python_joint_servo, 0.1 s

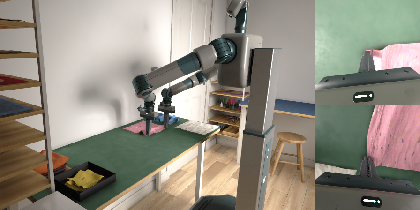R joints 60 12 -96 82 -119 75 -15, 551 9 795, 1 0 -100, 100 1 1, 1. L joints 60 38 -95 94 61 -68 -26, 553 216 794, 2 0 -100, 100 1 2, 0. Torso joints 857. Base. Camera -464 1469 1396, 58 -78 -24, -80 -61 2
right.servo_j([1.044, 0.209, -1.669, 1.435, -2.083, 1.307, -0.264])
right.gripper.move(0.001)
left.servo_j([1.042, 0.660, -1.666, 1.646, 1.073, -1.194, -0.456])
left.gripper.move(0.000)
torso.move(0.857)
base.move(0.000, 0.000, 0.000)

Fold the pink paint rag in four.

right.servo_j([1.044, 0.208, -1.668, 1.425, -2.084, 1.302, -0.271])
right.gripper.move(0.004)
left.servo_j([1.042, 0.657, -1.667, 1.639, 1.074, -1.190, -0.459])
left.gripper.move(0.005)
